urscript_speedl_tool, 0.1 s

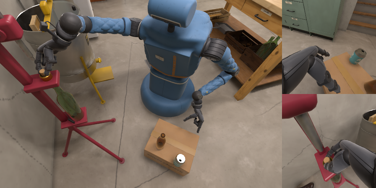R -392 415 419, -21 69 -69, -86 21 47, 6, tips 17 32 123, 25 63 124, 6 45 63, -14 43 56. L 362 993 438, -51 77 -39, -76 -19 62, 70, tips 17 13 122, 29 -104 124, 6 -44 75, -13 -40 66. Camera 1353, -1 81 59, 100 1 0

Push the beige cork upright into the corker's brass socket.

speedl(in_tool([0.000, 0.000, 0.000, 0.00, 0.00, 0.00]), a=5) # right
rq_move(255) # right
set_thumb([-0.012, -0.088, 0.049]) # right
set_index([0.010, 0.079, 0.050]) # right
set_middle([0.000, 0.000, 0.000]) # right
set_ring([0.000, 0.000, 0.000]) # right
speedl(in_tool([0.000, 0.000, 0.000, 0.00, 0.00, 0.00]), a=5) # left
rq_move(68) # left
set_thumb([0.000, 0.000, 0.000]) # left
set_index([0.000, 0.000, 0.000]) # left
set_middle([0.000, 0.000, 0.000]) # left
set_ring([0.000, 0.000, 0.000]) # left
